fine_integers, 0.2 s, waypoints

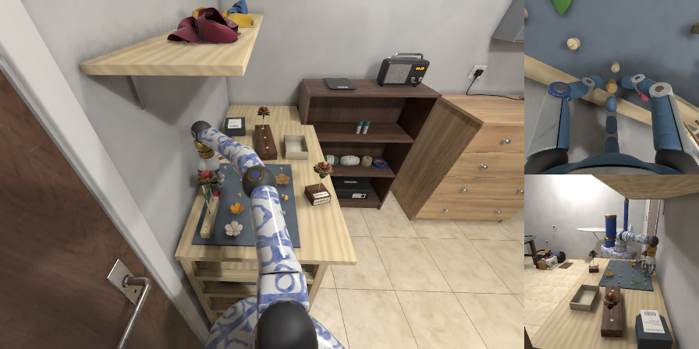R 666 -159 883, -2 -1 -100, -77 64 1, 34, tips 0 -26 147, 21 12 147, -21 12 146. Base. Camera 6 98 1505, 60 -48 -65, -62 -78 0
66593,-15907,88262,13254,-28285,-38,3388,0,-2560,14674,2122,1249,14651,-2146,1203,14628,0,0,0

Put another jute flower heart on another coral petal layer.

66586,-15942,88258,13258,-28294,-45,3588,0,-2605,14625,2248,1337,14691,-2299,1258,14673,-2,-8,-1
